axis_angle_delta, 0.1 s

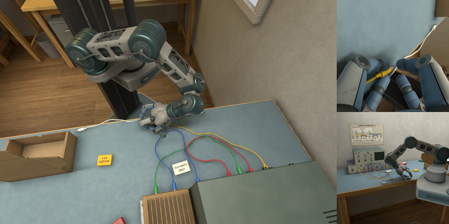R 302 -178 26, -66 -39 -64, -75 37 54, 24, tips 0 -21 157, 22 0 158, 0 22 158, -21 0 157. Base. Camera 606 -381 664, -33 41 -85, 79 61 -1

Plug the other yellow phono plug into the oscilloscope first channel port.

position: 0.0 -0.1 -0.2; rotation: 0.83 0.05 0.55 0.1; gripper: 1.5; thumb: 0.0 0.5 -0.2; index: -1.0 0.0 -0.4; middle: 0.0 -1.1 -0.4; ring: 0.8 0.0 -0.3
base: 0.0 0.0 0.0
